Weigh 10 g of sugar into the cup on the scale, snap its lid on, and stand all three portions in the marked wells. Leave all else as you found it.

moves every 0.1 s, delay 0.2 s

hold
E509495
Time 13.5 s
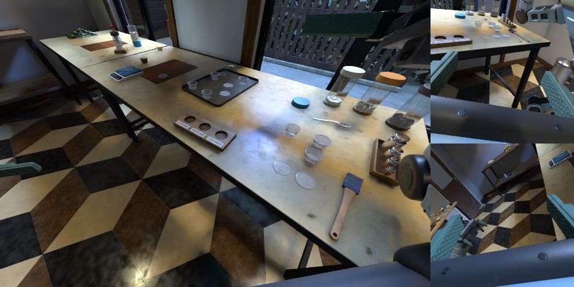C547 R526503297411507546545537582110e614565283 L424557271596507526525506403110e384601197 E493547

E530483
E551471
E558467
E544475
hold
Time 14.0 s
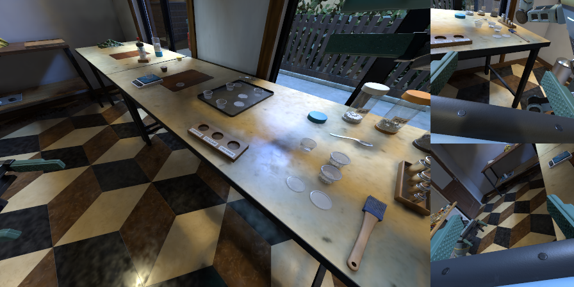C541 R539506290422507562560537571110e623568259 L434559284600507507506506400110e380603219 E504541

hold
hold
hold
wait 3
R500496499e501495498 L500496500e499496500
R500489499e502488495 L500489499e499489499
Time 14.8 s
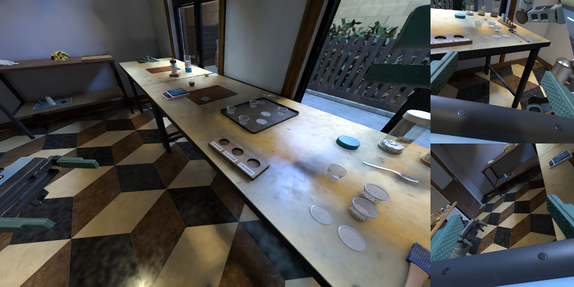C539 R542506288425507566563537568110e624569252 L437560288600507501501506400110e379604226 E507539

R500481498e502480493 L500482499e498481498
R500476499e502475494 L500476500501500500500e497476499
R500472500500500500500e501472496 L500472500e496474502
R500475500e501475496 L500475500e498476501
R500478500e500478495 L500479500e499478500
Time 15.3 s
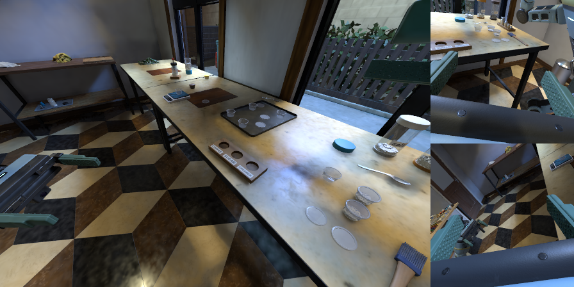C539 R542505290425507566563537568110e626565252 L438559290600507501501507400110e378602229 E507539

R500481501e500480495 L500481500e499479499
R500480501e500480496 L500480500e499479500
R500480500e500480496 L500480501e499479500
R500479500e500479496 L500480501e499478500
R500481501e501480495 L500481500e499479499
